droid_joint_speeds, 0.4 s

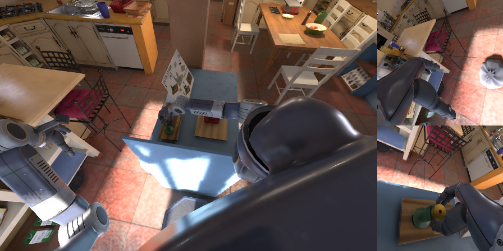R joints 53 57 -100 76 48 -39 18, 563 -215 993, -1 -1 -100, 95 33 -1, 40, tips 15 20 124, 24 74 125, 6 75 126, -10 41 63, -22 40 55. L joints 0 37 -1 101 0 -101 1, 546 189 1209, 0 0 -100, -100 0 0, 96, tips 15 12 123, 21 -106 124, 4 -106 125, -13 -107 122, -28 -104 102. Torso joints 813. Base. Head -36 56. Camera 93 -43 1663, 46 -33 -83, -58 -81 0

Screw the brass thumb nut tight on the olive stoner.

[-0.13, 0.11, 0.13, -0.48, 1.67, -0.15, -2.42, 0.59, 0.000, 0.000, 0.000, 0.000, 0.000, 0.000, 0.000, 0.000, 0.000, 0.000, -0.001, 0.005, 0.001, -0.001, 0.007, 0.00, 0.00, 0.00, 0.00, 0.00, 0.00, 0.00, 0.00, 0.000, 0.000, 0.000, 0.000, 0.000, 0.000, 0.000, 0.000, 0.000, 0.000, 0.000, 0.000, 0.000, 0.000, 0.000, 0.000, 0.000, 0.000, 0.000, 0.00, 0.00]
